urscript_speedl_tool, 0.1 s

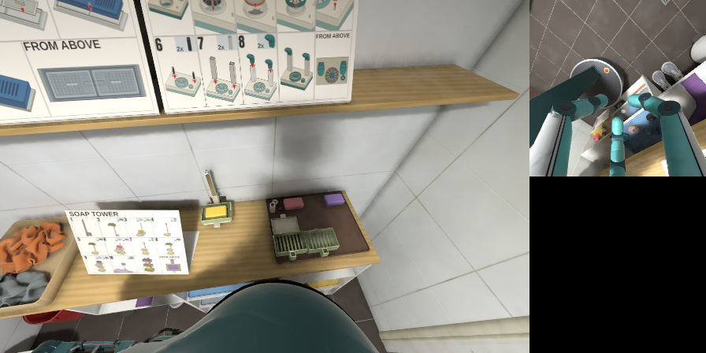R -407 769 -110, 12 99 -4, -31 7 95, 35, tips 0 -26 153, 23 13 152, -22 13 152. Base. Head 10 49. Camera 1671, 0 75 66, 100 0 0

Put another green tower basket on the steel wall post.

speedl(in_tool([0.000, 0.000, 0.000, 0.00, 0.00, 0.00]), a=5)
rq_move(194)
set_thumb([0.000, 0.000, 0.000])
set_index([0.000, 0.000, 0.000])
set_middle([0.000, 0.000, 0.000])
set_base([0.004, 0.000, -0.23])
set_head([0.00, 0.00])
